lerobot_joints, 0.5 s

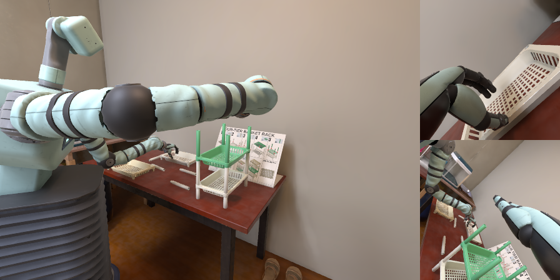R joints 90 74 -64 70 -51 98 70, 576 -234 992, -4 48 -87, -8 87 49, 25, tips 47 87 62, 22 120 82, 4 129 86. L joints 30 12 33 87 3 -49 27, 603 508 673, 35 25 -90, -74 -51 -43, 38, tips 12 -14 105, 20 -64 105, 6 -64 105. Torso joints 133. Base. Camera 310 -812 1109, 38 90 -24, 92 -38 2
{"right_j1.pos": 90.5, "right_j2.pos": 74.1, "right_j3.pos": -63.8, "right_j4.pos": 70.0, "right_j5.pos": -51.3, "right_j6.pos": 97.5, "right_j7.pos": 69.9, "right_grip.pos": 31, "right_thumb_x.pos": 46.9, "right_thumb_y.pos": 87.3, "right_thumb_z.pos": 62.4, "right_index_x.pos": 22.2, "right_index_y.pos": 120.3, "right_index_z.pos": 81.7, "right_middle_x.pos": 3.9, "right_middle_y.pos": 128.8, "right_middle_z.pos": 85.9, "left_j1.pos": 30.3, "left_j2.pos": 12.2, "left_j3.pos": 32.9, "left_j4.pos": 86.6, "left_j5.pos": 3.0, "left_j6.pos": -49.3, "left_j7.pos": 26.6, "left_grip.pos": 47, "left_thumb_x.pos": 12.4, "left_thumb_y.pos": -13.9, "left_thumb_z.pos": 104.6, "left_index_x.pos": 20.0, "left_index_y.pos": -64.3, "left_index_z.pos": 105.0, "left_middle_x.pos": 5.9, "left_middle_y.pos": -64.3, "left_middle_z.pos": 105.1, "t1.pos": 132.7, "forward.pos": 0.0, "left.pos": 0.0, "turn_left.pos": 0.0}

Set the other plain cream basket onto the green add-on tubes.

{"right_j1.pos": 90.5, "right_j2.pos": 74.1, "right_j3.pos": -63.8, "right_j4.pos": 70.0, "right_j5.pos": -51.4, "right_j6.pos": 97.6, "right_j7.pos": 69.9, "right_grip.pos": 31, "right_thumb_x.pos": 47.0, "right_thumb_y.pos": 86.8, "right_thumb_z.pos": 62.8, "right_index_x.pos": 22.2, "right_index_y.pos": 120.3, "right_index_z.pos": 81.8, "right_middle_x.pos": 3.7, "right_middle_y.pos": 129.6, "right_middle_z.pos": 85.2, "left_j1.pos": 30.1, "left_j2.pos": 11.9, "left_j3.pos": 32.7, "left_j4.pos": 84.5, "left_j5.pos": 1.4, "left_j6.pos": -46.6, "left_j7.pos": 26.8, "left_grip.pos": 47, "left_thumb_x.pos": 12.6, "left_thumb_y.pos": -13.1, "left_thumb_z.pos": 104.5, "left_index_x.pos": 20.0, "left_index_y.pos": -64.4, "left_index_z.pos": 105.0, "left_middle_x.pos": 5.9, "left_middle_y.pos": -64.3, "left_middle_z.pos": 105.0, "t1.pos": 132.7, "forward.pos": 0.0, "left.pos": -0.1, "turn_left.pos": 0.0}
